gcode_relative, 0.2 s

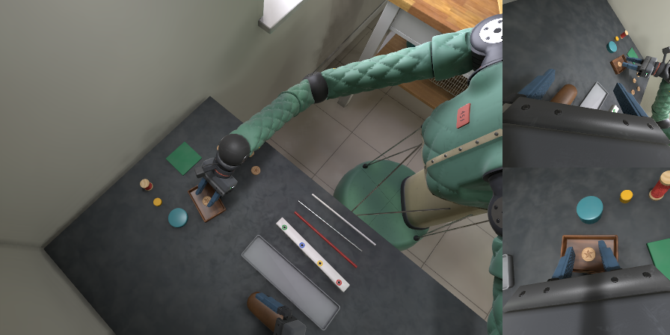R 884 223 52, 43 51 -74, 76 -65 0, 45. L 696 541 194, 67 -33 -66, -12 -93 35, 110. Camera 714 427 978, 3 -32 -95, -100 -9 -1

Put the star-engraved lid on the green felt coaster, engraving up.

T1 G91 G1 X-1.0 Y0.3 Z-10.8
